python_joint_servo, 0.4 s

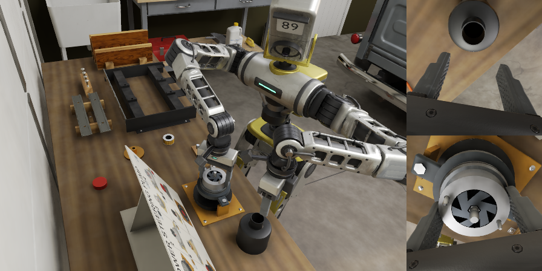R joints 110 -1 -111 86 -67 72 -126, 399 71 101, 0 0 -100, 43 -90 0, 75. L joints 113 63 -99 111 103 -97 -29, 400 280 182, 0 1 -100, -97 -23 0, 58. Torso joints 393. Base. Camera 913 547 828, -54 -57 -63, -76 65 6
right.servo_j([1.925, -0.025, -1.936, 1.495, -1.166, 1.251, -2.200])
right.gripper.move(0.075)
left.servo_j([1.964, 1.092, -1.732, 1.929, 1.800, -1.692, -0.499])
left.gripper.move(0.058)
torso.move(0.393)
base.move(0.000, 0.000, 0.000)

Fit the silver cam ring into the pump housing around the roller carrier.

right.servo_j([1.922, -0.026, -1.936, 1.494, -1.169, 1.251, -2.208])
right.gripper.move(0.089)
left.servo_j([1.964, 1.092, -1.732, 1.928, 1.800, -1.692, -0.499])
left.gripper.move(0.024)
